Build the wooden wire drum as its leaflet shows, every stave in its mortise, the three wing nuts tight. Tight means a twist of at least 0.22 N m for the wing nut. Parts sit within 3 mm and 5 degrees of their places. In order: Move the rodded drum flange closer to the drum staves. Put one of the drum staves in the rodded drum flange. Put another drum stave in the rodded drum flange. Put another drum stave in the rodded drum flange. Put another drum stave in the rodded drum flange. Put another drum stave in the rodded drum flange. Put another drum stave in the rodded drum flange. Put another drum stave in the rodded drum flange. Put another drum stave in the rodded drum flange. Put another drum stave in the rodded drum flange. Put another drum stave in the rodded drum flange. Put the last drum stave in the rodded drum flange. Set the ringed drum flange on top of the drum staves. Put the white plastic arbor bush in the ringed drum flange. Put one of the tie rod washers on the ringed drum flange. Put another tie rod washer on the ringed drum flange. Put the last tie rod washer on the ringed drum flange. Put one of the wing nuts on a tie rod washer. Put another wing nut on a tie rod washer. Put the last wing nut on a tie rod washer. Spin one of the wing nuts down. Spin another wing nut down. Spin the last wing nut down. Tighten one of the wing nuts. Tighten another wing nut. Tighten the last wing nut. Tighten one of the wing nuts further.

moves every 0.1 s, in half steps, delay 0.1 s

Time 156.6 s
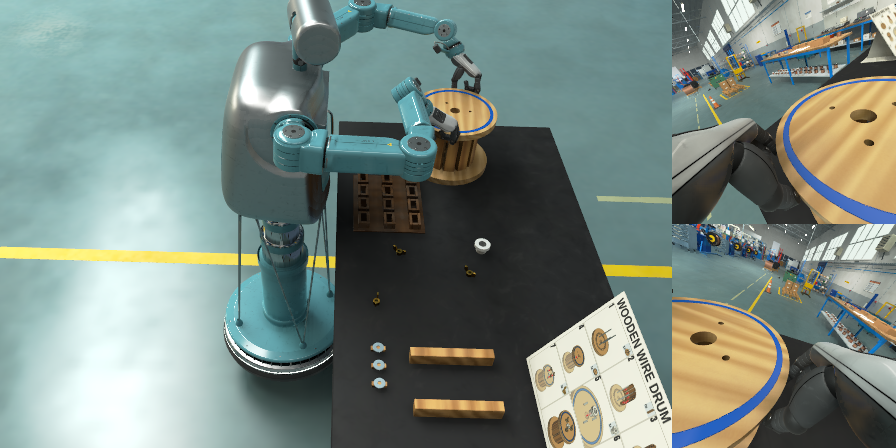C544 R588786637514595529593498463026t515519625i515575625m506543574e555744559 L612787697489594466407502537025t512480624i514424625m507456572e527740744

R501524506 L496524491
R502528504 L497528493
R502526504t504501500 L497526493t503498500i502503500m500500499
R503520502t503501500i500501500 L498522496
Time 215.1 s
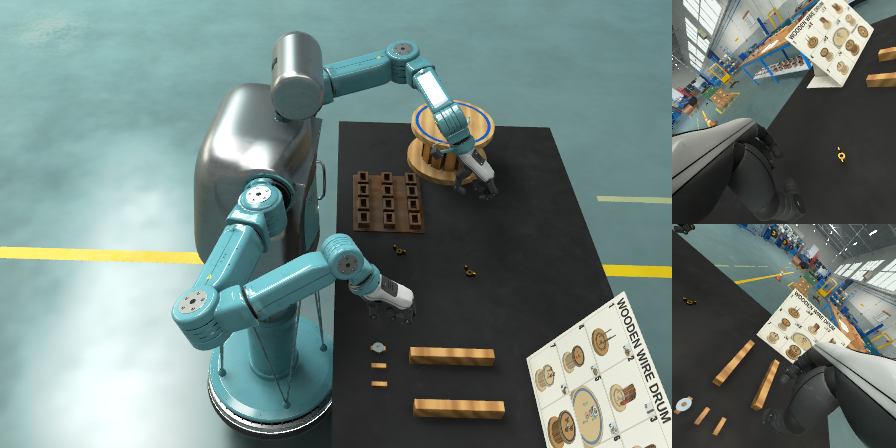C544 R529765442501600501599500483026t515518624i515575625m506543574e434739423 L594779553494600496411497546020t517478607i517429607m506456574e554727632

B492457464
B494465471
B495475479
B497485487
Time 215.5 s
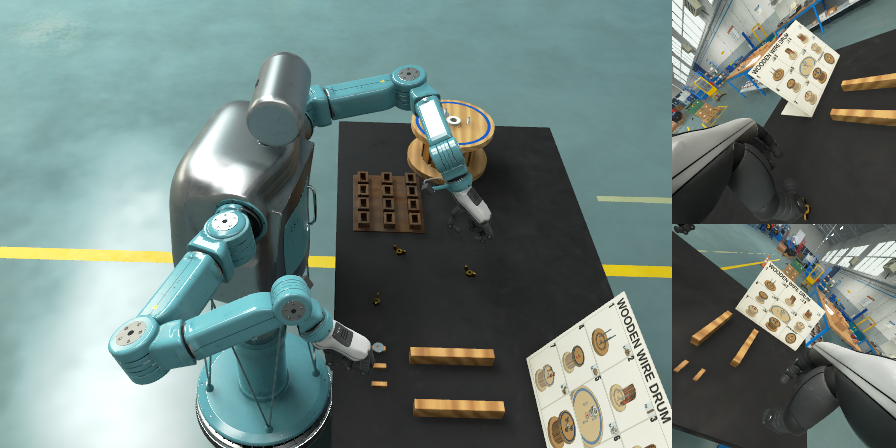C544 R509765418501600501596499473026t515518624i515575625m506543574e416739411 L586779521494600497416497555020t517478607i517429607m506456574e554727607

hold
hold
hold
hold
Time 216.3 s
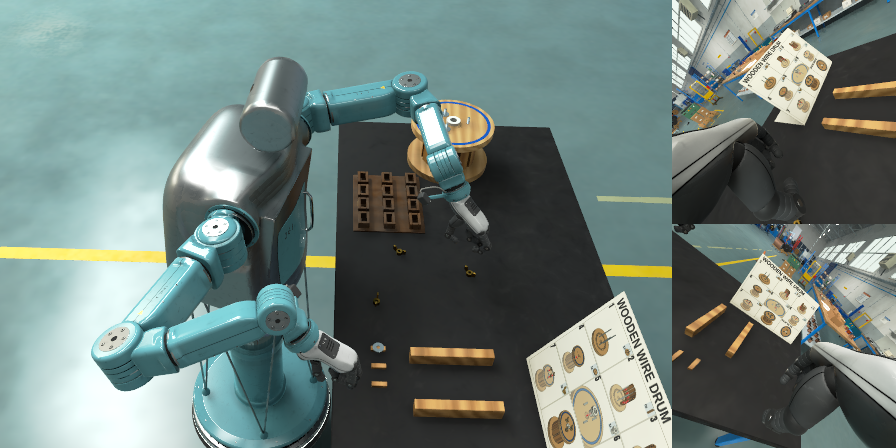C544 R507765415501600501596500472026t516518624i515575625m506543574e415739410 L585779517494600497417497556020t517478607i517429607m506456574e554727605

L466526472501516498500
L446542457501524498500t500501500i500499500
L434552447499528497500
L427556443499532497500
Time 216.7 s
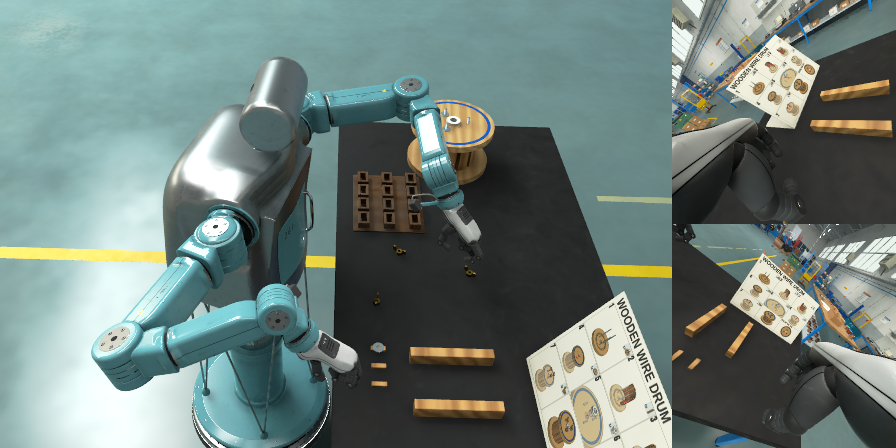C544 R507765415501600500596500472026t515518624i515575625m506543574e414739410 L577785511495600498425498566022t517479606i517427607m506456574e555731601

L424558441499534497500e504526451
L424558441499534497500
L424556441499534497500
L424558441501534498500
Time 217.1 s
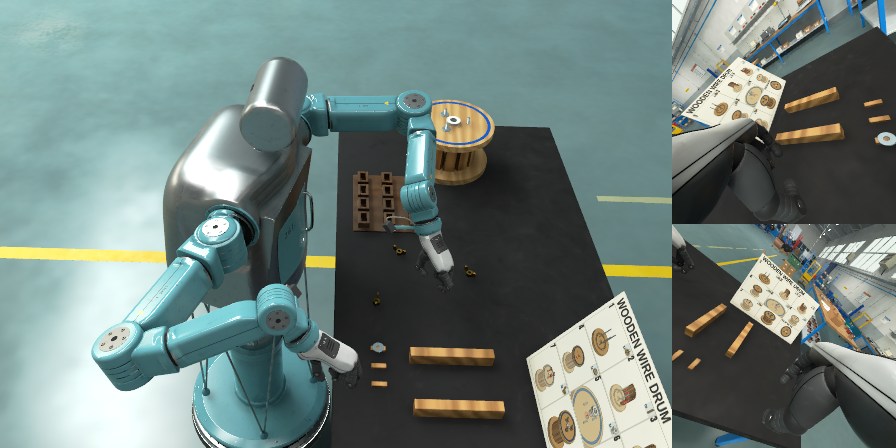C544 R507765415500600500596500472026t516518624i515575625m506543574e415739410 L563796500496600499440499580022t517479607i517427607m506456574e556736593

L426558440501532498500
L426558440499532497500e490534437
L425558442499532497500e486530435
L428560446499532497500
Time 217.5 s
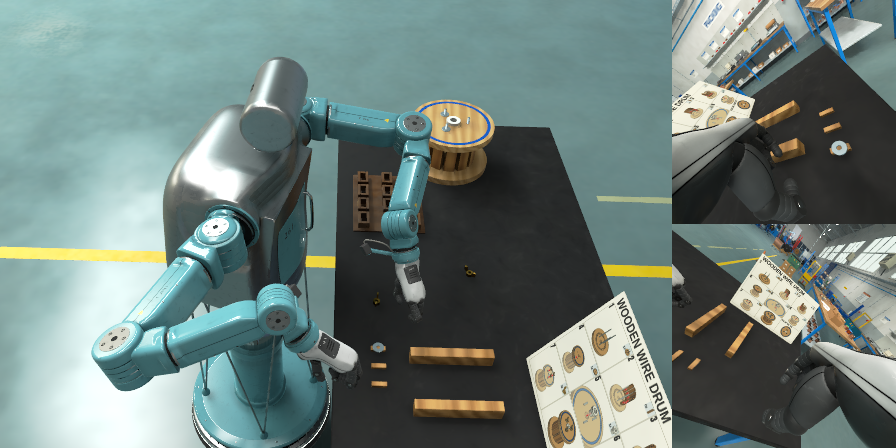C544 R507765415501600500596500472026t515518624i515575625m506543574e415739410 L546809486498600500464499593022t517479607i517427607m506456574e554745577

L436560451499528497500
L459554468499518497500
L480546483498510499500
L494528494
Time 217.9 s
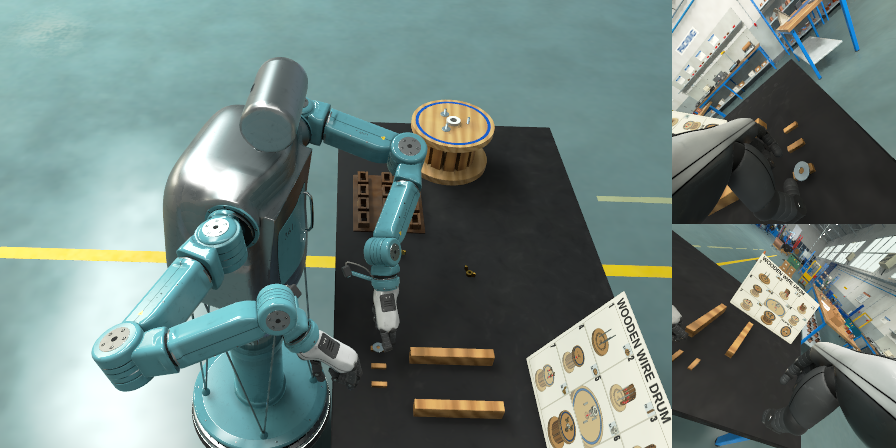C544 R506765415501600500596500472026t515518624i515575625m506543574e415739410 L535821478500600501480499598022t517479607i517427607m506456574e550752568

L498510499
hold
hold
hold
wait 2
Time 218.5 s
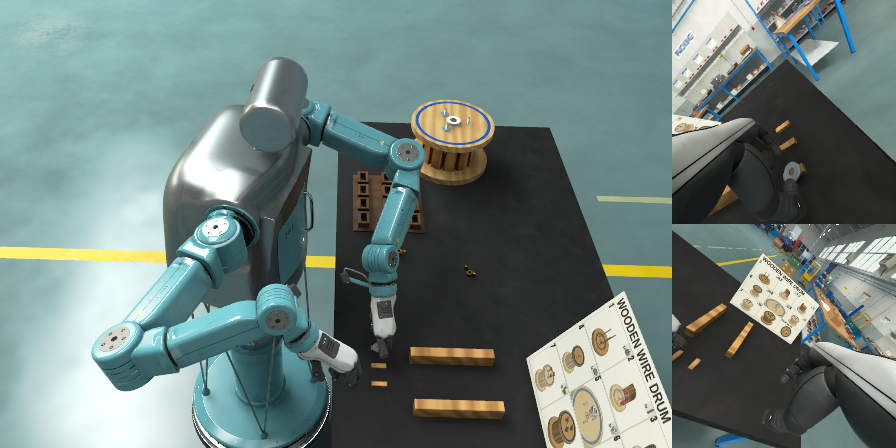C544 R507765415501600501596500472026t516518624i515575625m506543574e415739410 L534823477500600500481500598022t517479607i517427607m506456574e550753568

L502500501
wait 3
L501512498
L499522497
L499522497
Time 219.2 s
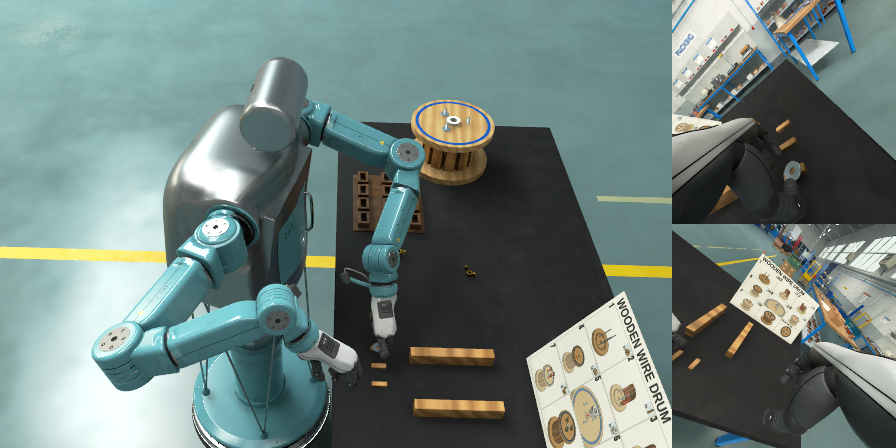C544 R506765415501600500596500472026t515518624i515575625m506543574e415739410 L535825477500600500481500598022t517479607i517427607m506456574e550755568

L498514499
L500506500
hold
hold
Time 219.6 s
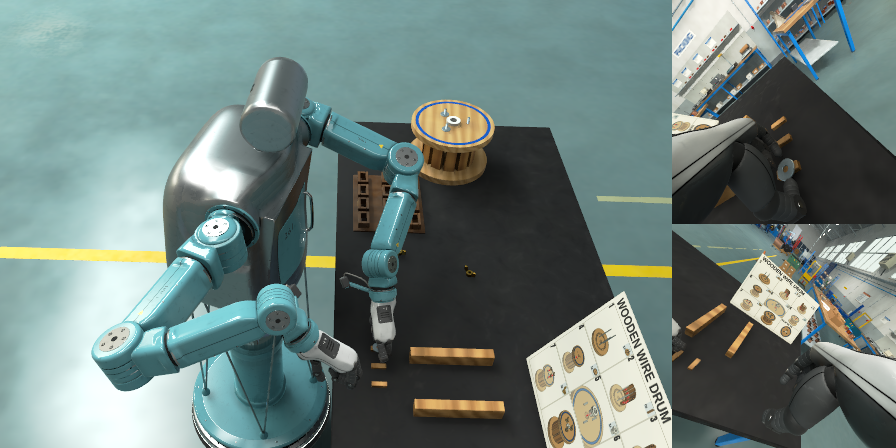C544 R507765415501600500596500472026t515518624i515575625m506543574e415739410 L534827477500600500481500598022t517479607i517427607m506456574e549756568

Lt500497500i500502500
Lt500495500i500505500
hold
Li501505500
Li501505500
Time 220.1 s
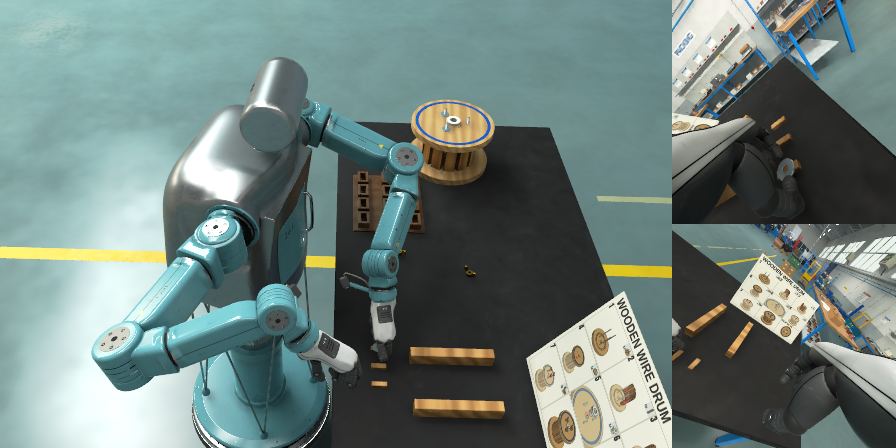C544 R507765415501600501596500472026t515518624i515575625m506543574e415739410 L534827477500600500481500598016t517475607i517431607m506456574e549756568

Lt501498500i501505500
Lt501498500i500505500
Lt500501500i499500500
L500502500t500499499i500502499m500500499
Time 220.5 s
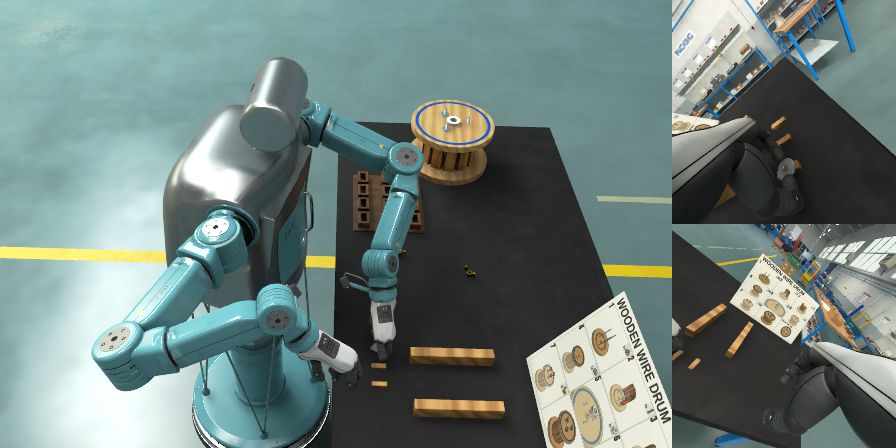C544 R507765415501600501596500472026t515518624i515575625m506543574e415739410 L534827477500600500481500598013t517474607i518436608m506456574e549756568

Lt500496498i501503498m500500497
L502498501t500497499
L503480507500498500500t500497499i500504499m500500497
L507462519500494500500m500500497
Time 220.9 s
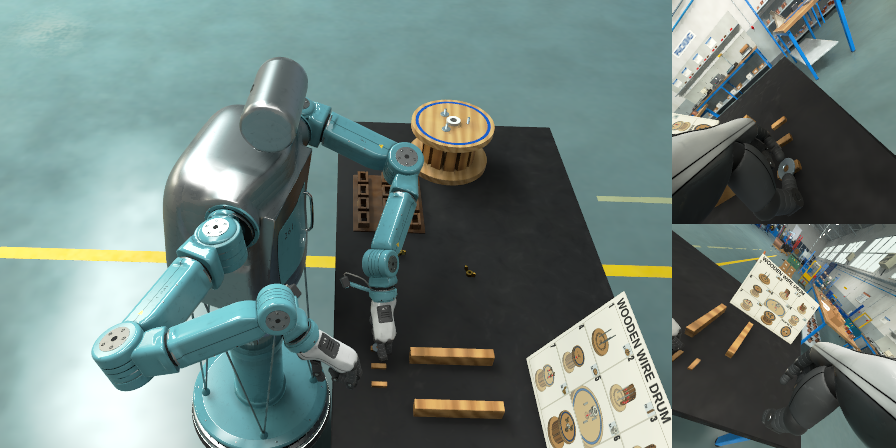C544 R507765415501600501596500472026t516518624i515575625m506543574e415739410 L535826478500600500481500598011t517472606i518436607m506456571e550755568

L521458550500482500500m500500497e520472548
L532466581500470500500t500497499i501505498m500500497e524478576
L539472600500464500500e521486591
L539476604502464501500m500500497e516490597
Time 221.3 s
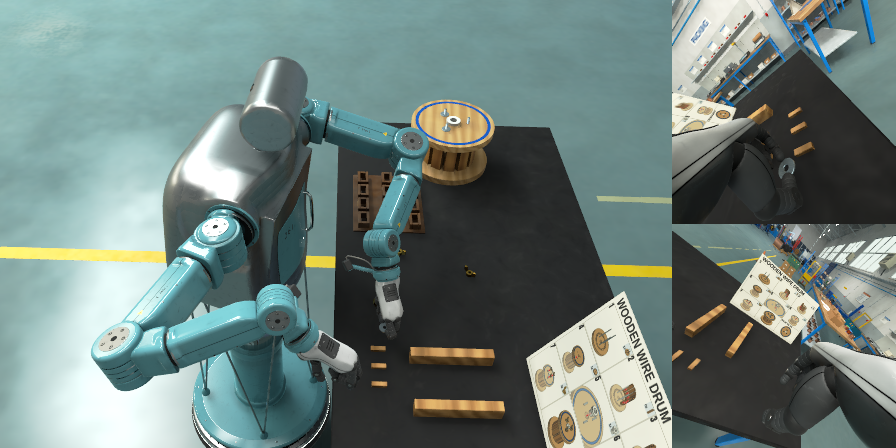C544 R507765415501600501596500472026t516518624i515575625m506543574e414739410 L540818492500600499463501593011t517472607i518436608m506456567e554751583

L542478603502464501500e509488595
L542478603502462501500m500500497e502486595
L542478603502462501500e496486594
L542476603501462498500e490484592
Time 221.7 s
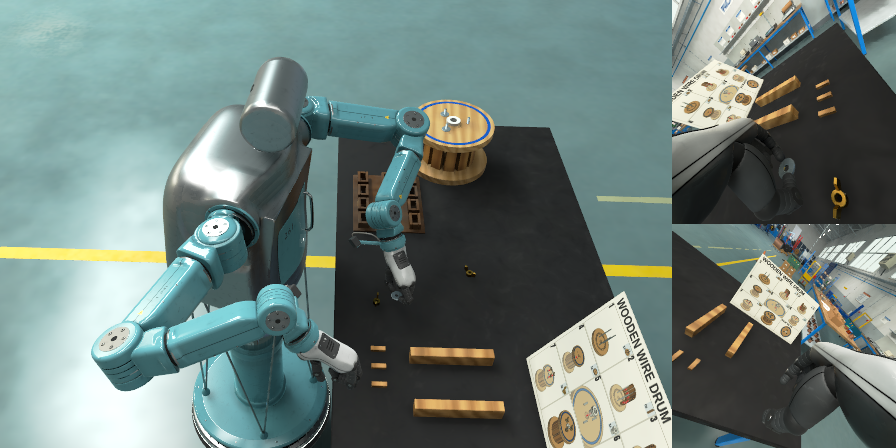C544 R507765415501600501596500472026t515518624i515575625m506543574e414739410 L548814511500600500443500582011t517472607i518436608m506456564e555749598

L541478605501464498500m500499498e483484593
L541478605502464501500e477480594
L542478603502462501500
L542478603502462501500
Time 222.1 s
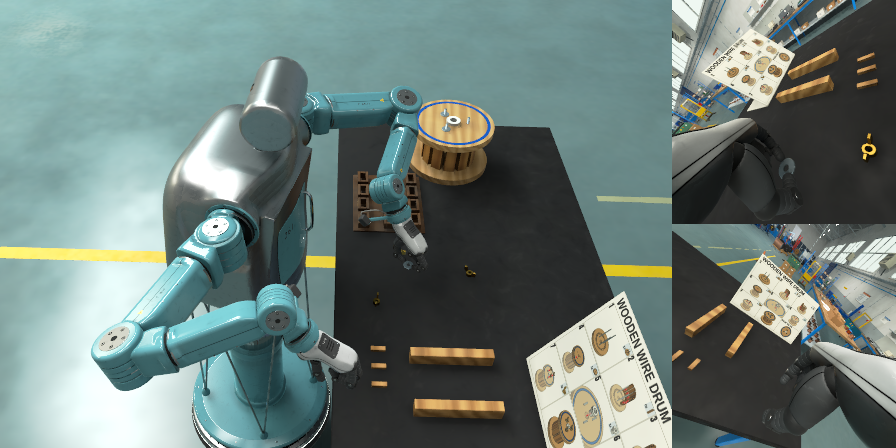C544 R506765415501600501596500472026t516518624i515575625m506543574e414739410 L558809536500600499421500561011t517472607i518436608m506455562e550745622

L542478603502464501500
L542478603502464501500
L541478605501462498500e451480571
L542476603501462498500
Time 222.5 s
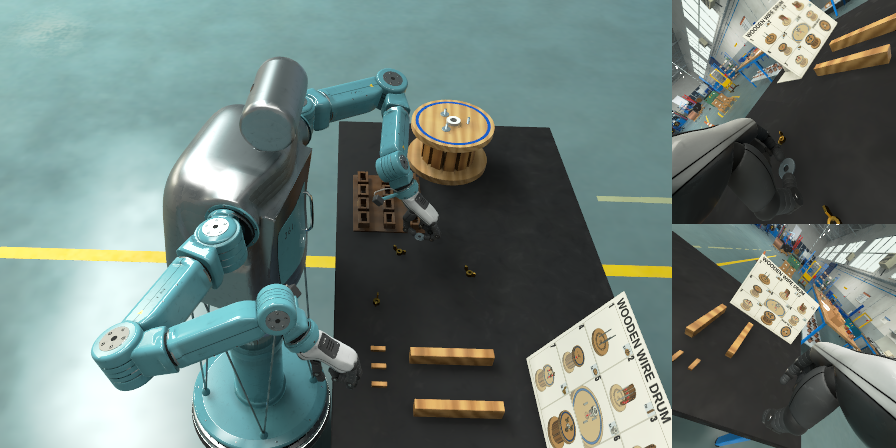C544 R507765415501600501596500472026t516518624i515575625m506543574e414739410 L566804558500600500407500538011t517472607i518436608m506455562e540742640

L542476603502462501500
L542478603502464501500
L541478605500464500500
L542476603500462500500
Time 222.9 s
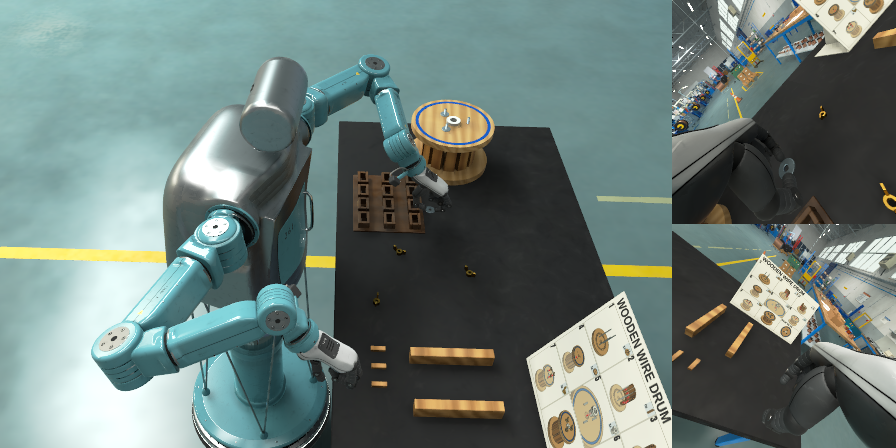C544 R507765415501600501596500472026t515518624i515575625m506543574e414739410 L574800577500600500401500515011t517472607i518436608m506455562e532740650

L542476603502462501500
L542478603503464499500
L541478605501464498500
L542478603500462500500
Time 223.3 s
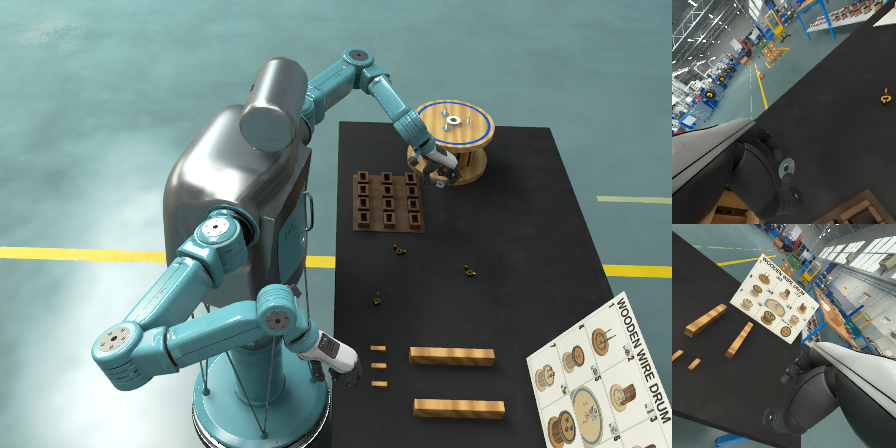C544 R507765415501600501596500472026t515518624i515575625m506543574e414739410 L584794601500600500401500485011t517472607i518436608m506455562e519739659

L542478603500462500500
L542476603501462498500
L542476603503464499500
L542476603502464501500
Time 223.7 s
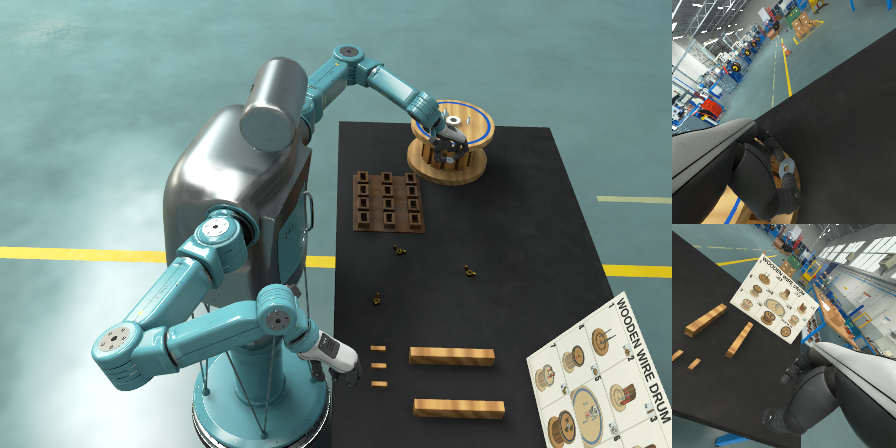C544 R506765415501600501596500472026t515518624i515575625m506543574e414739410 L592790623500600500409500459011t517472607i518436608m506455562e514739662

L542478603500462500500
L540478602501462498500
L540478602503464499500e515492495
L542478603503464499500e520488491
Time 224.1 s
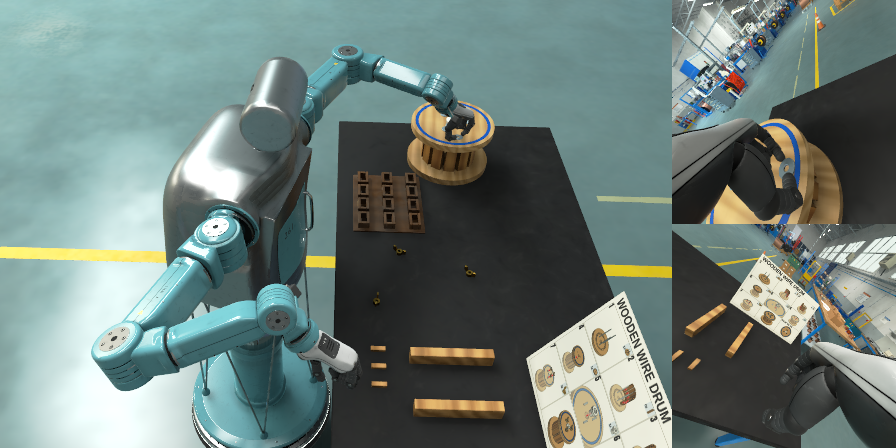C544 R506765415501600500596500472026t516518624i515575625m506543574e414739410 L601785645499600499423499436011t517472607i518436608m506455562e515738661

L540478602501464498500
L537482596501466498500
L531492576503472499500
L522500551503480499500
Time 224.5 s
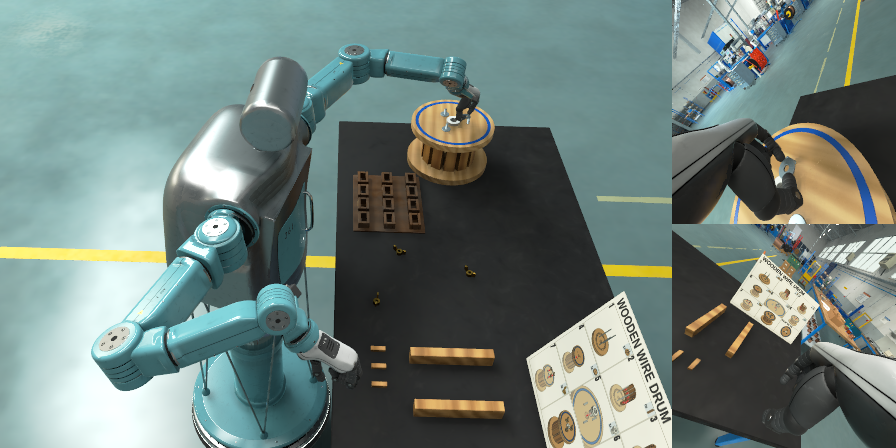C544 R507765415501600500596500472026t515518624i515575625m506543574e414739410 L608781663500600499439499421011t517472607i518436608m506455562e519737659

L512502526
hold
hold
hold
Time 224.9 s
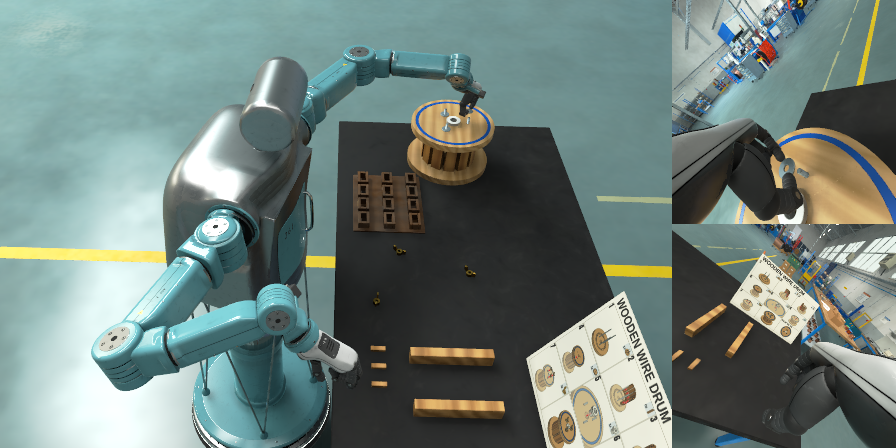C544 R506765415501600500596500472026t515518624i515575625m506543574e414739410 L610782668500600500444500417011t517472607i518436608m506455562e523736656

L506510494503500499500
L509520489506500499500
L508520491506500499500
L502514497
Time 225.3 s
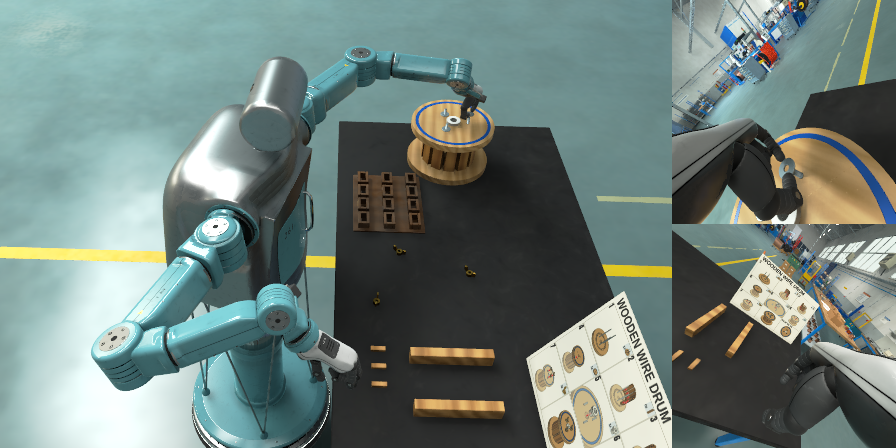C544 R507765415501600501596500472026t515518624i515575625m506543574e414739410 L611785666501600503444503417011t517472607i518436608m506455562e524737656

L500510500
L499506502
L499506502
L500506500
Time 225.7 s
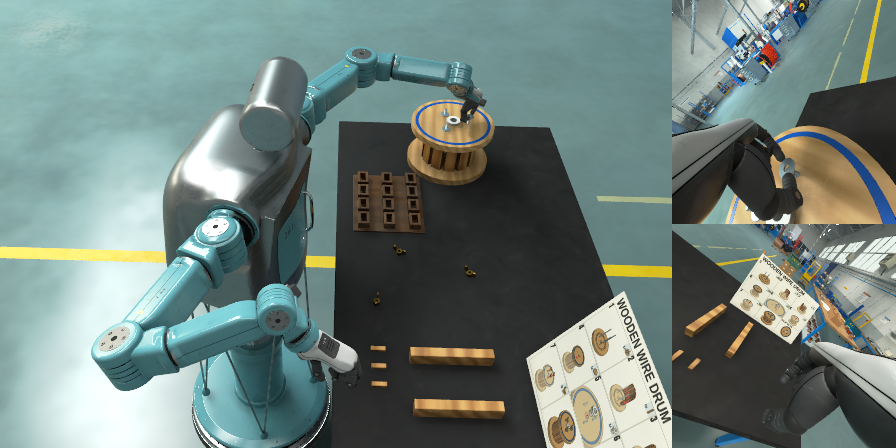C544 R507765415501600501596500472026t516518624i515575625m506543574e414739410 L611786666501600503444503417011t517472607i518436608m506455562e524737656

L500508500
L500510500
L500516500
L500520500
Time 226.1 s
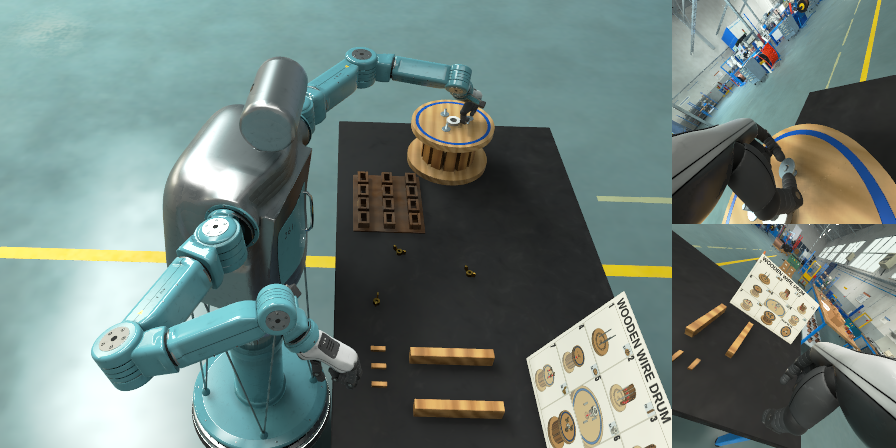C544 R507765415501600501596500472026t516518624i515575625m506543574e414739410 L611788666501600503444503417011t517472607i518436608m506455562e524738656

L500520500
L500516500
hold
hold
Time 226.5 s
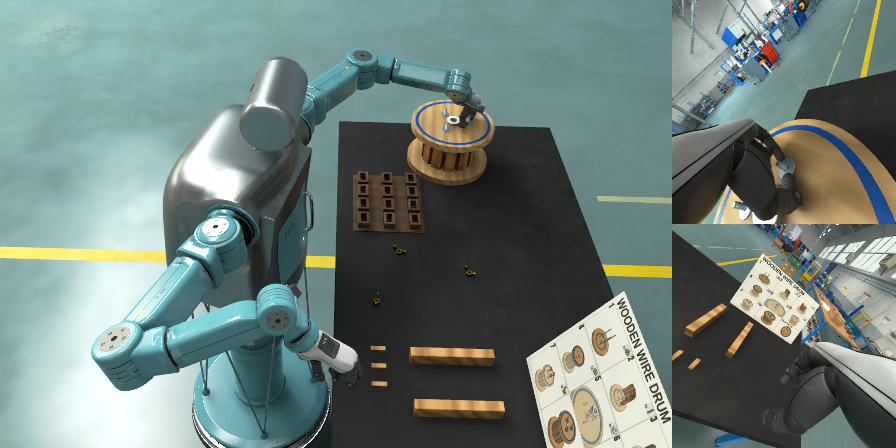C544 R507765415501600501596500472026t516518624i515575625m506543574e414739410 L611792666501600503444503417011t517472607i518436608m506455562e524739656

hold
Lt500499499i500503499
Lt500501500i500501500
Li500499500
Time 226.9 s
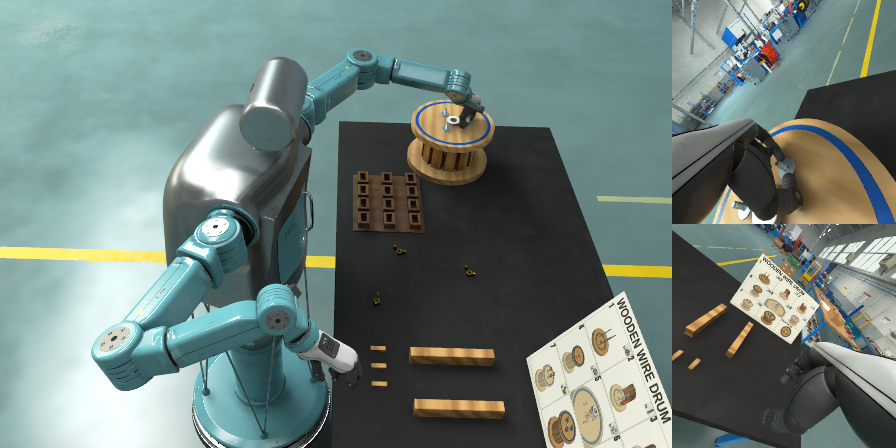C544 R507765415501600501596500472026t516518624i515575625m506543574e414739410 L611792666501600503444503417011t517472607i518436608m506455562e524739656

Lt500502500i500498500
Lt500503500i500497500
Lt499505500i499494500m500501503
Lm500502507
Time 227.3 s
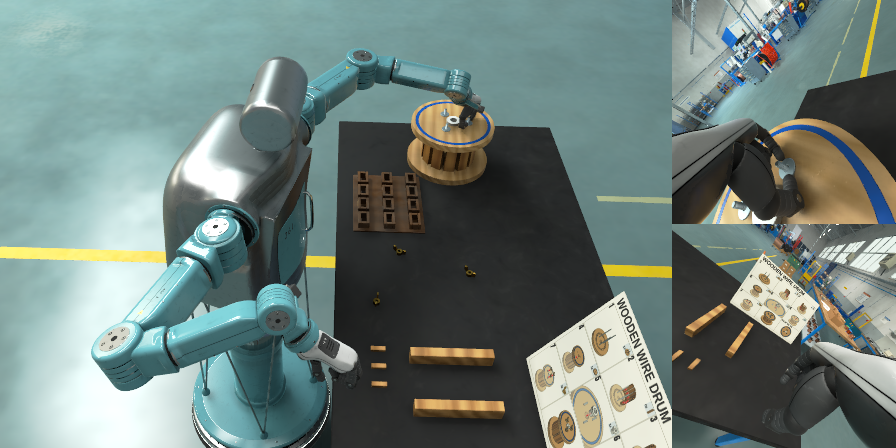C544 R507765415501600501596500472026t516518624i515575625m506543574e414739410 L611792666501600503444503417017t517476607i517432608m506455563e524739656

Lm500502508
Lm500501507
Lm500499505
L500488500m500499503
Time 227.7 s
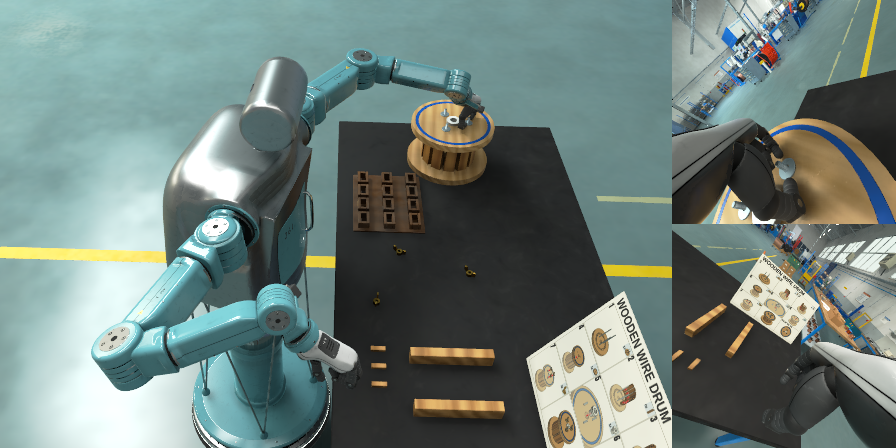C544 R507765415501600501596500472026t515518624i515575625m506543574e414739410 L611792666501600503444503417019t516478607i517429608m506457572e524739656

L500464500
L499454478m500500501
L494466442500504500500
L492484410500508500500e510488495
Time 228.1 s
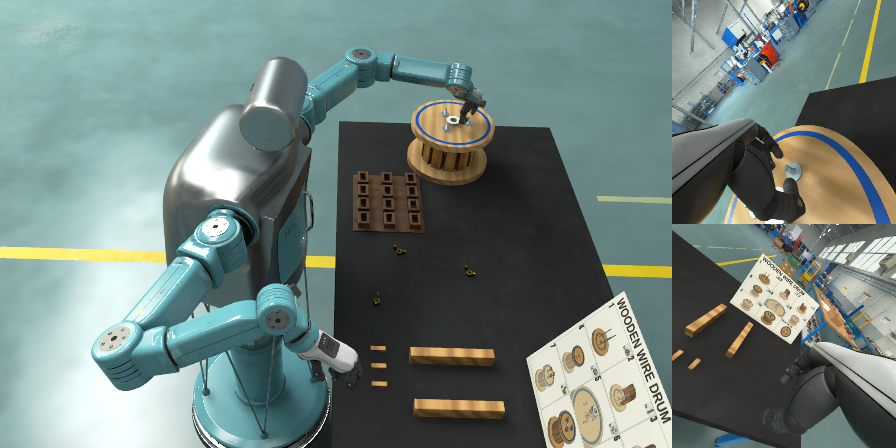C544 R506765415501600500596500472026t515518624i515575625m506543574e414739410 L611785663501600503443503418020t516478607i517429608m506456574e524738656

L490502395499508502500
L491512389499508502500
L491520386499510502500
L489522388497510501500
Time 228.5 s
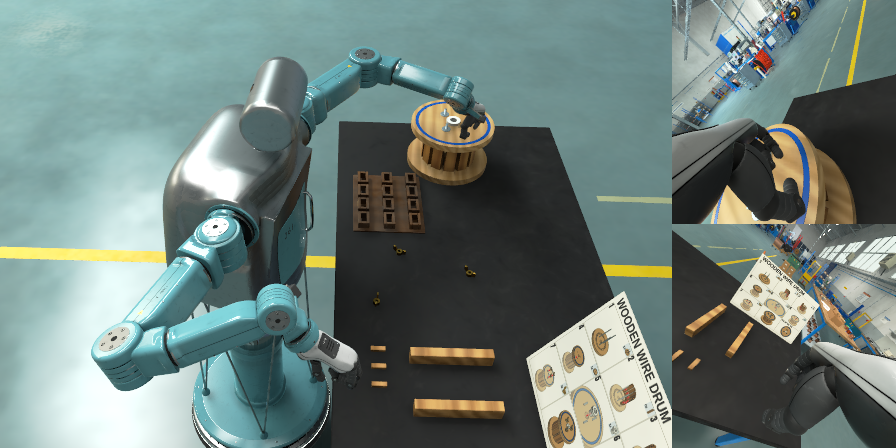C544 R507765415501600500596500472026t515518624i515575625m506543574e414739410 L609786641501600503438503421020t516478607i517429608m506456574e526736654

L489526388497508501500
L490528390499508502500e538502465
L490530390499510502500e542500458
L492532391499510502500e543502454
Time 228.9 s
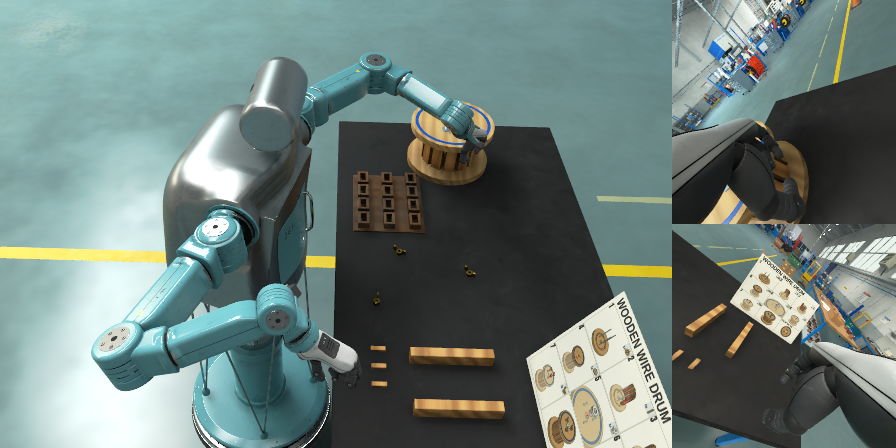C544 R507765415500600500596500472026t516518624i515575625m506543574e415739410 L606792615501600502433502426020t516478607i517429608m506456574e535737646

L489536392499508502500e544508447
L489538392497508501500e541514445
L492538391498510499500e542516439
L491538393500510500500e541516434
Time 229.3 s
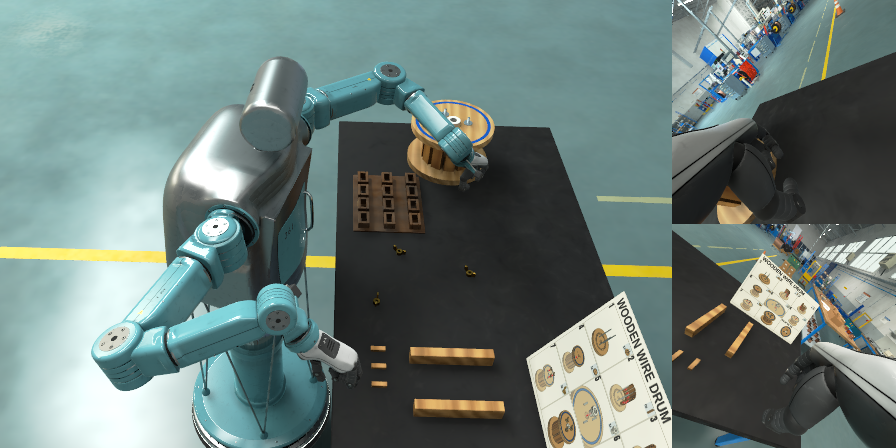C544 R506765415501600500596500472026t516518624i515575625m506543574e414739410 L604799593501600501428501431020t516478607i517429608m506456574e544740634

L489540392499508502500e538520427
L491538393497508501500e533520424
L491538393498508499500e530522422
L491538393500510500500e525524417
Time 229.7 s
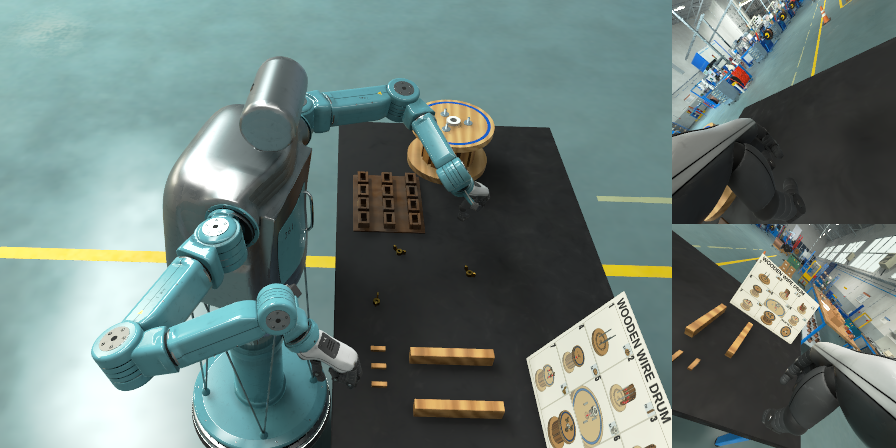C544 R506765415501600500596500472026t515518624i515575625m506543574e414738410 L603807573500600501425501434020t516478607i517429608m506456574e550743622

L489538392500510500500e519526416
L491538393498508499500e513524411
L490540398497508501500e508526411
L492542418497508501500
